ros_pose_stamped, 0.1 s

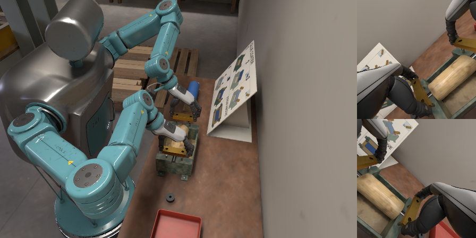R 477 -94 126, 0 0 -100, 100 -1 0, 78, tips 15 3 125, 24 97 127, 7 96 125. L 477 86 127, 0 0 -100, -100 0 0, 77, tips 15 -3 125, 24 -96 126, 6 -95 125. Base. Camera 581 -613 767, -13 72 -68, 98 19 2
right_pose: {position: {x: 0.4774, y: -0.0938, z: 0.1262}, orientation: {x: -0.709, y: -0.705, z: 0.002, w: 0.000}}
right_gripper: {position: 0.0781}
right_thumb: {thumb_x: 0.0153, thumb_y: 0.0034, thumb_z: 0.1250}
right_index: {index_x: 0.0238, index_y: 0.0973, index_z: 0.1269}
right_middle: {middle_x: 0.0067, middle_y: 0.0955, middle_z: 0.1255}
left_pose: {position: {x: 0.4771, y: 0.0858, z: 0.1272}, orientation: {x: 0.706, y: -0.708, z: -0.001, w: 0.003}}
left_gripper: {position: 0.0773}
left_thumb: {thumb_x: 0.0155, thumb_y: -0.0032, thumb_z: 0.1252}
left_index: {index_x: 0.0236, index_y: -0.0956, index_z: 0.1265}
left_middle: {middle_x: 0.0060, middle_y: -0.0953, middle_z: 0.1252}
base: {forward: 0.0000, left: 0.0000, turn_left: 0.000}

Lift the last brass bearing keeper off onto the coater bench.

right_pose: {position: {x: 0.4777, y: -0.1158, z: 0.1392}, orientation: {x: -0.709, y: -0.705, z: 0.002, w: 0.000}}
right_gripper: {position: 0.0636}
right_thumb: {thumb_x: 0.0180, thumb_y: 0.0498, thumb_z: 0.1160}
right_index: {index_x: 0.0225, index_y: 0.0779, index_z: 0.1294}
right_middle: {middle_x: 0.0063, middle_y: 0.0709, middle_z: 0.1224}
left_pose: {position: {x: 0.4769, y: 0.1079, z: 0.1402}, orientation: {x: 0.706, y: -0.708, z: -0.001, w: 0.003}}
left_gripper: {position: 0.0623}
left_thumb: {thumb_x: 0.0177, thumb_y: -0.0487, thumb_z: 0.1172}
left_index: {index_x: 0.0224, index_y: -0.0743, index_z: 0.1273}
left_middle: {middle_x: 0.0054, middle_y: -0.0698, middle_z: 0.1213}
